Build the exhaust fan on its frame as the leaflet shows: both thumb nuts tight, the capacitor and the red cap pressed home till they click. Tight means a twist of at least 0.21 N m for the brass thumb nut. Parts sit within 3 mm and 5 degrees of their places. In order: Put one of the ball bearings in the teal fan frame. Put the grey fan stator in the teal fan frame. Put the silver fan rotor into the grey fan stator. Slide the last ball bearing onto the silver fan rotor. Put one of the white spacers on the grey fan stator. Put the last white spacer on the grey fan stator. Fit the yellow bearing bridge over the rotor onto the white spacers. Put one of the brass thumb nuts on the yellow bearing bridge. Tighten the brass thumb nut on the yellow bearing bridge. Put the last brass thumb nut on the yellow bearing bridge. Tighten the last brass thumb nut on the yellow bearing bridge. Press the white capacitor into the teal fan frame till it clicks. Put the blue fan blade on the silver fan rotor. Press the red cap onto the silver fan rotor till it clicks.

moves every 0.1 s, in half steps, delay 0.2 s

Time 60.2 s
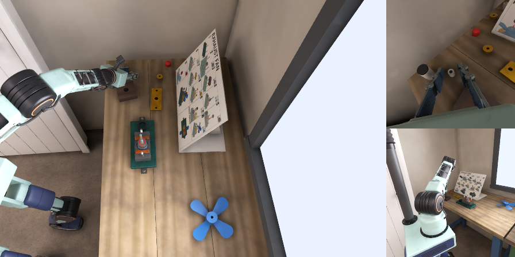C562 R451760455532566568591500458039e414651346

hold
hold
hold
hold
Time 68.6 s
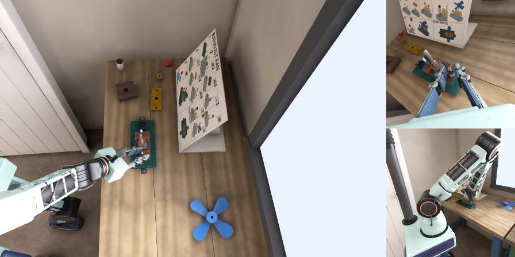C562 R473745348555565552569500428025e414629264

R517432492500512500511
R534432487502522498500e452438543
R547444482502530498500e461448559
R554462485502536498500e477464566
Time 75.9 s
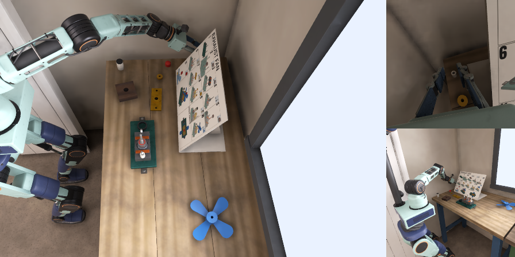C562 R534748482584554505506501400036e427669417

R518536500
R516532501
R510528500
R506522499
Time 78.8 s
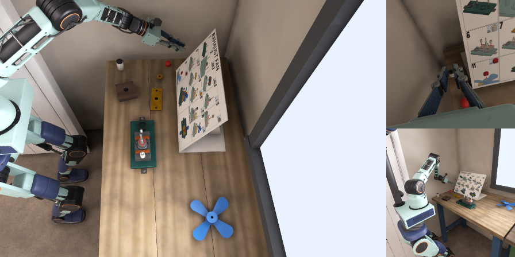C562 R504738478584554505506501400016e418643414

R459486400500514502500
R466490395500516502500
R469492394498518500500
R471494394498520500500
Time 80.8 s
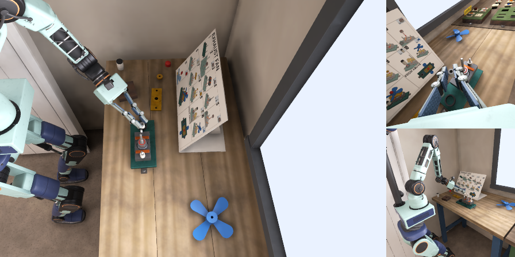C562 R471730374566554448438501421016e403611383

hold
hold
hold
hold
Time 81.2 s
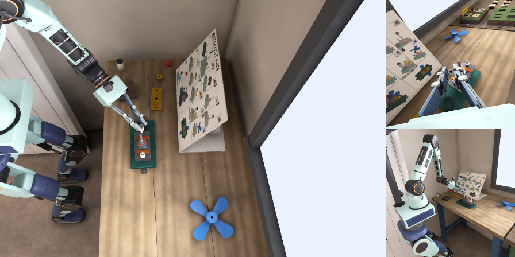C562 R471730372565554447437501423016e403611382

hold
R500500502
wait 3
R500504500
R498508502
R497508505
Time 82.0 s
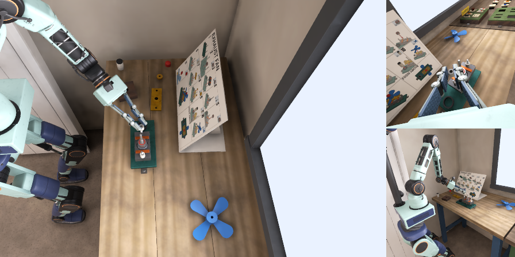C562 R471730372565554447437501423016e403611383

R497508507
R497510505
R497510505
R497510505
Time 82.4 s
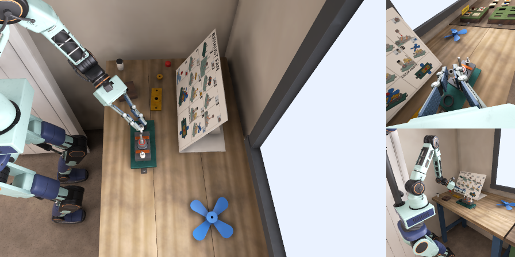C562 R470732374565554447437501423016e405613384

R499510504500498502500
R500508502
R500508500
R500508500
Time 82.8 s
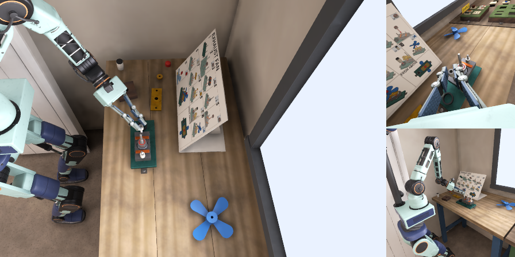C562 R470734374565555448437500422016e406614385

R500508500
R500508500
R500510500
R500510500
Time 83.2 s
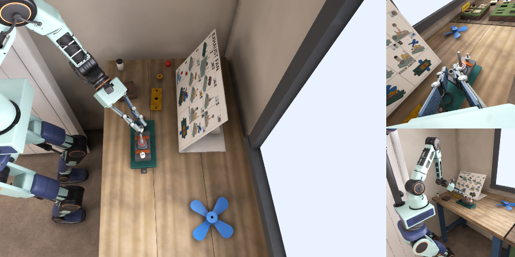C562 R470736374565555448437500422016e408615385

R500510500
R500510500
R500512500
R500512500
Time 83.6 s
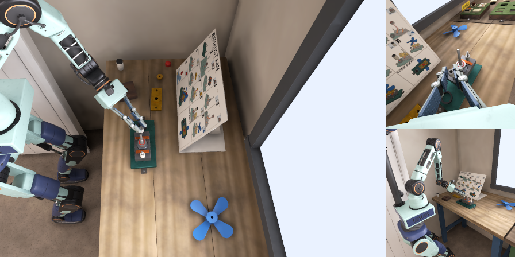C562 R470738374565555448437500422016e410617386

R500512500
R500510500
R500510500
R498512500
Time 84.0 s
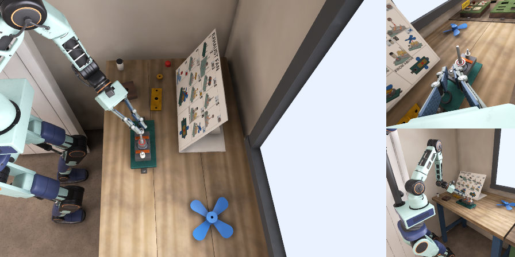C562 R470741374565555448437500422016e412619387

R500512500
R500510500
R500510500
R500510500
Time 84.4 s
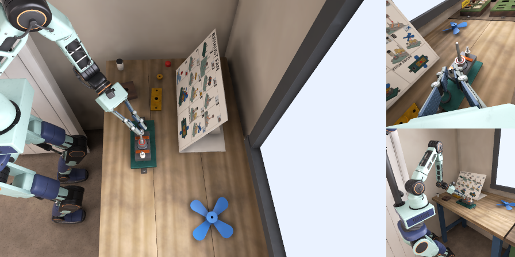C562 R470743374565555448437500422016e414621387

R500510500
hold
hold
R500502500500500500510
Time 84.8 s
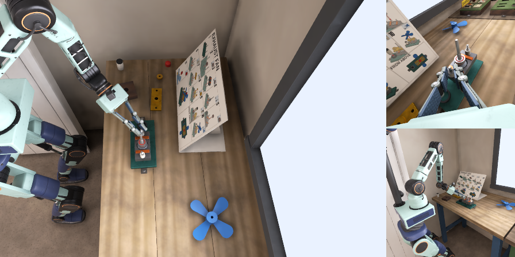C562 R470745374566554448437500422016e415623388

R500502500500500500508
hold
R500500500
hold
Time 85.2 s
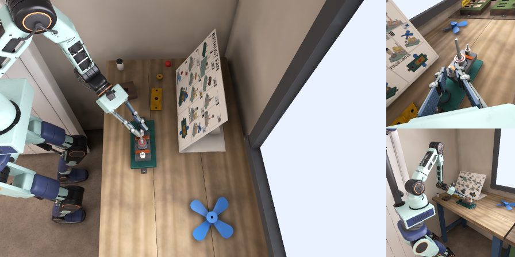C562 R470745374566554448437500422024e416623388

hold
R500486500
R498468500
R495448507502496502500
R493438516502492502540
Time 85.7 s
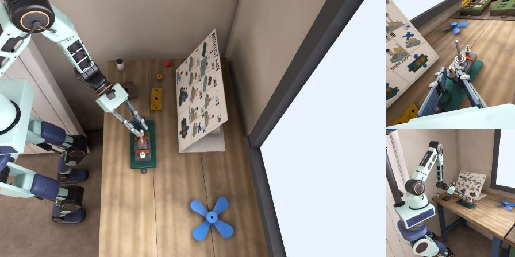C562 R470743374566554448437500422024e415622388

R484444532503482504540
R480458551504472507540
R490478570504470507540
R505496583504470507540
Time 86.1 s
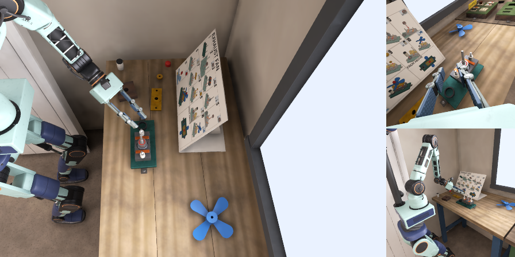C562 R467731380569557456446501416043e403611384

R520512594504470509540
R528524594502472510540
R532536593502470508540
R529544588504470507531
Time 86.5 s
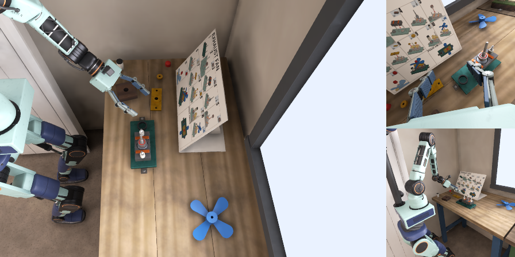C562 R469731398573563474466500406099e397608384

R522552577504470507500
R519558563502470508500
R516554546502474508500
R509546531502480508500
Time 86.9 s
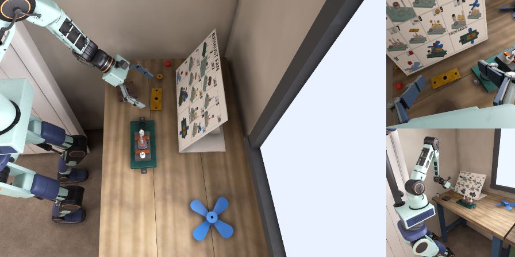C562 R475742417573567491488500401137e406614388

R504534520503486504500
R502520512502492502500
R501510506500496502500
hold
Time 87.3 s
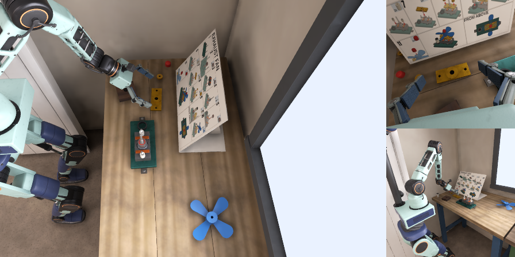C562 R477751423571570501501500400137e413621389

hold
hold
R508508498
R514520499
R518530498
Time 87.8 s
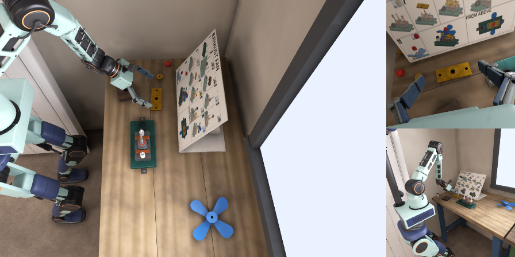C562 R477751423570571502502500400137e414622389

R518534500500498500500
R516532501
R510528500
R504520499
